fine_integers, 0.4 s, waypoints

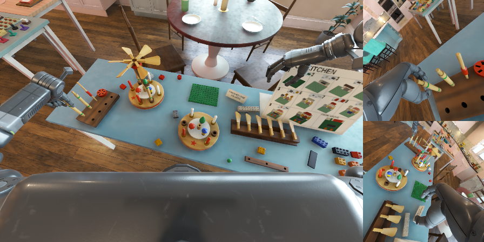R 432 -379 332, 0 0 -100, 42 91 0, 51, tips 15 14 124, 24 79 125, 6 80 125, -10 40 66, -21 39 60. L 448 591 146, 1 0 -100, -29 -96 0, 25, tips 15 -27 124, 23 -67 125, 6 -67 125, -10 -40 66, -22 -39 59. Base. Head 0 62. Camera 57 1 706, 47 0 -88, 0 -100 0
43221,-37886,33168,6679,30659,-9,5087,1502,1367,12435,2379,7936,12539,587,7972,12548,-996,4049,6607,-2121,3912,5959,44845,59056,14623,31052,-4583,88,2516,1490,-2698,12449,2348,-6733,12513,599,-6695,12540,-1011,-4037,6604,-2151,-3861,5924,0,0,0,15,10827

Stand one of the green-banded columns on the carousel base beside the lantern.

43227,-37875,33171,6680,30663,15,5114,1531,1391,12439,2374,7894,12536,585,7977,12544,-1003,4096,6549,-2090,3916,5968,44882,58982,14430,31053,-4571,90,1234,1498,-3366,12448,2348,-6114,12514,598,-5902,12543,-1013,-4034,6608,-2120,-3865,5935,-4,3,0,16,10823
